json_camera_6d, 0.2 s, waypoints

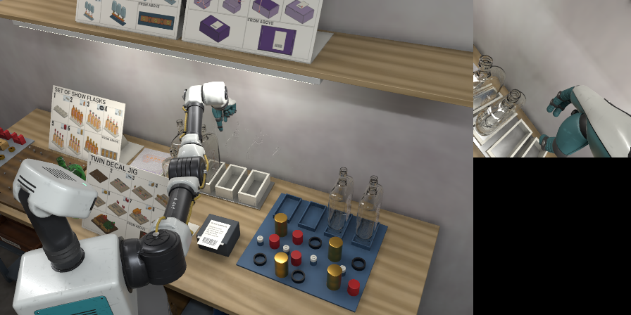R -54 -126 1704, 8 76 65, 13 -65 75, 40, tips 15 19 124, 23 74 125, 6 75 125, -10 40 66, -21 39 60. Base. Camera 1328, -8 -76 -65
{"arm": {"position": [-0.054, -0.126, 1.704], "rotation": [-0.989, -0.023, 0.149, 0.127, -0.652, 0.747], "gripper": 0.040, "thumb": [0.015, 0.019, 0.124], "index": [0.023, 0.074, 0.125], "middle": [0.006, 0.075, 0.125], "ring": [-0.010, 0.040, 0.066], "little": [-0.021, 0.039, 0.060]}, "base": [0.000, 0.000, 0.000]}

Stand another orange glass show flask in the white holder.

{"arm": {"position": [-0.048, -0.125, 1.702], "rotation": [-0.989, -0.024, 0.148, 0.127, -0.653, 0.747], "gripper": 0.040, "thumb": [0.015, 0.019, 0.124], "index": [0.023, 0.074, 0.125], "middle": [0.006, 0.075, 0.125], "ring": [-0.010, 0.040, 0.066], "little": [-0.021, 0.039, 0.059]}, "base": [0.000, 0.000, 0.000]}
